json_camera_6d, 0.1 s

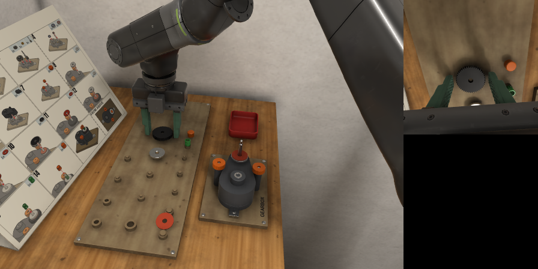R -91 -10 789, -3 79 61, 99 11 -10, 57. Camera 498, 2 -79 -61
{"arm": {"position": [-0.091, -0.010, 0.789], "rotation": [0.142, -0.603, 0.785, 0.990, 0.106, -0.097], "gripper": 0.057}}

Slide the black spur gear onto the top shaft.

{"arm": {"position": [-0.091, -0.009, 0.790], "rotation": [0.142, -0.603, 0.785, 0.990, 0.106, -0.097], "gripper": 0.035}}
